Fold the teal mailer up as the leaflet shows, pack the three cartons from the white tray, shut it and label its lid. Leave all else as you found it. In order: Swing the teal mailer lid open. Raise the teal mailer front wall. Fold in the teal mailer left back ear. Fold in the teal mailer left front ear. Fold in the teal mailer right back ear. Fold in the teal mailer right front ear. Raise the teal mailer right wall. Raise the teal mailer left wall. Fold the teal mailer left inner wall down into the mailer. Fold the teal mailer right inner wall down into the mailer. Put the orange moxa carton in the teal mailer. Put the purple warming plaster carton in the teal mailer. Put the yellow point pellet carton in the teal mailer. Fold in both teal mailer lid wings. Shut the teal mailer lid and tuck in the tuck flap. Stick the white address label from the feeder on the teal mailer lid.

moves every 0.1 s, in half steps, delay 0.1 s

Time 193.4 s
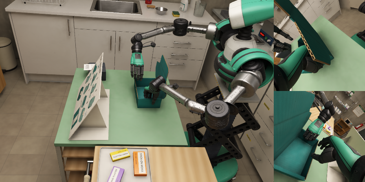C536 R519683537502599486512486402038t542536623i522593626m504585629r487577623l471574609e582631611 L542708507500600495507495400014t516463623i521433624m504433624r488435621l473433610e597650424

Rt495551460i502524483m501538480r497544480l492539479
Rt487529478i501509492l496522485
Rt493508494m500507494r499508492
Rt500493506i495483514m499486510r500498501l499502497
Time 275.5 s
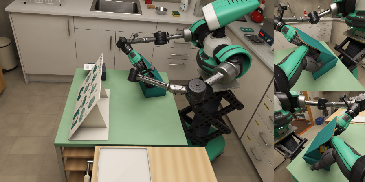C536 R532689580569571516529493405094t515493624i521602625m504602626r487602622l473596606e557667641 L542694535560579514503515401000t518460623i521446624m507450625r487451621l472449609e588660477

Rl499505497
hold
hold
hold
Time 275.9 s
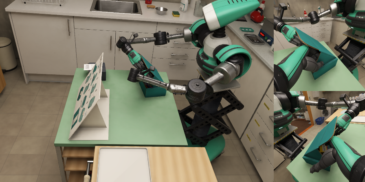C536 R532689580569571516529493405096t515488623i521604625m504606625r487607622l472602604e557667641 L542694535560579514503515401000t517460623i521446624m504450625r487451621l472449609e588660477

hold
R497500499
R486490497
R474482493503502501500 Lt496486494m501510493
R468478491
R469478493503502501500
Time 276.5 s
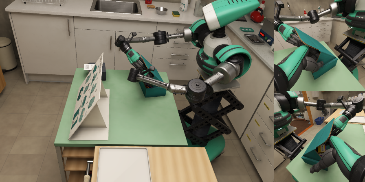C536 R528686579569571516528494404096t515488623i521604625m504606625r487607622l472602604e556665639 L542694535560579514503515401000t517460623i521445624m502451624r487451621l472449609e588660477

R469476493503502501500e487460467
R470476501503506503500e490456485
R471478542503520514500e502474553
R475480583503532523500e519494617 Lt495487495m503510494
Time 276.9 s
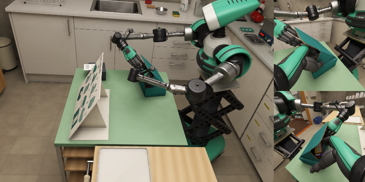C536 R523682578569571516526496404096t515488623i521604625m504606625r487607622l472602604e553657633 L542694535560579514503515401000t517460623i521445624m502451624r487452621l472449609e588660477

R479476603503540529500
R484474590504542531500
R491474553504544533500
R501480519504546533500
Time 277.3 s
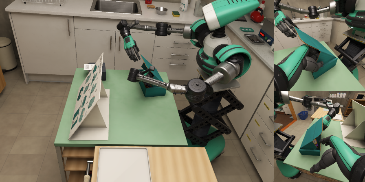C536 R517677597554584499497501400096t515488623i521604625m504606625r487607622l472602604e559656657 L542694535560579514503515401000t517460623i521445624m504451624r487452621l472449609e588660477

R506482498504548533500
R508480493503548533500
R508478488503546533500
R509478486503546533500
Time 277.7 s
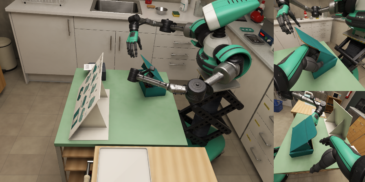C536 R517673596533594489468500405096t515488623i521604625m504606625r487607622l472602603e569655675 L542694535560579514503515401000t517460623i521445624m504451624r487452621l472449609e588660477

R510482483503546533500e542476546
R512486476502544532500
R516488455502536527500
R521490429502528521500l500502499 Lt494487495
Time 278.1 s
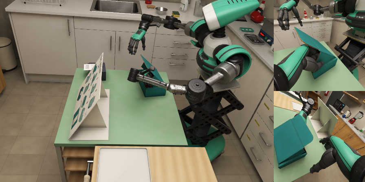C536 R518669592503599484438489423096t515488623i521604625m504606625r487607622l472602603e577651684 L542694535560579514503515401000t517460623i521445624m504451624r487452621l472449609e588660477

R526496408502522516500
R528502398501520513500
R529506396501518513500
R525508406501516513500
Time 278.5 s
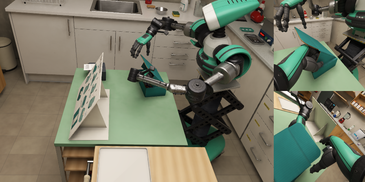C536 R523668573489598486428482433096t515488623i521604625m504606625r487607622l472604602e570651677 L542694535560579514503515401000t517460623i521445624m504451624r487452621l472449609e588660477

R516518442e470504456
R506528478
R502534499
R501532504500500500500
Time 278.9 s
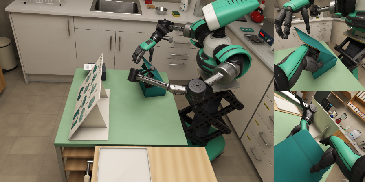C536 R525672563484598487425479437096t515488623i521604625m504606625r487607622l472604602e563653667 L542694535560579514503515401000t517460623i521445624m504451624r487452621l472449609e588660477

R501520502
hold
hold
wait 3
R498502501
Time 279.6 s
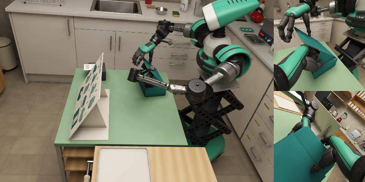C536 R525676563484598487425479437096t515488623i521604625m504606625r487607622l472604602e564655668 L542694535560579514503515401000t517460623i521445624m504451624r487452621l472449609e588660477

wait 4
Lt495491497i500504499m501506497
Lt499498499i500501499m500502499
Lt500501500i500499500m500499500r500499500l500499500
Lt500501500i500499500m500499500r500498500l500498500
Lt499502500i500498500m500498500r500497500l500497500
Lt499502500i500497500m500498500r500497500l500497500
